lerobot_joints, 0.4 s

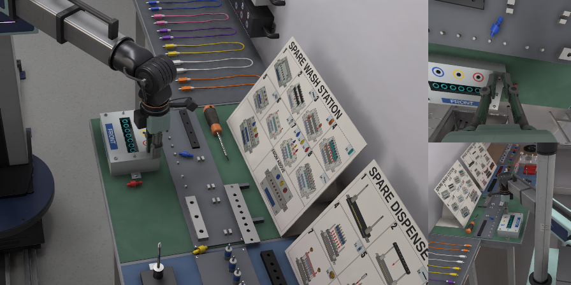R joints -39 86 134 134 0 -86 -63, 611 459 62, 0 0 -100, 98 21 0, 14. Torso joints 699. Base. Camera 1760 216 1137, -71 25 -66, 25 96 9
{"j1.pos": -39.2, "j2.pos": 86.1, "j3.pos": 134.0, "j4.pos": 134.0, "j5.pos": 0.2, "j6.pos": -86.4, "j7.pos": -62.7, "grip.pos": 15, "t1.pos": 698.8, "forward.pos": 0.0, "left.pos": 0.0, "turn_left.pos": 0.0}

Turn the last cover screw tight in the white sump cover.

{"j1.pos": -39.3, "j2.pos": 86.1, "j3.pos": 133.6, "j4.pos": 133.6, "j5.pos": -0.1, "j6.pos": -86.1, "j7.pos": -123.2, "grip.pos": 15, "t1.pos": 698.8, "forward.pos": 0.1, "left.pos": 0.0, "turn_left.pos": 0.0}
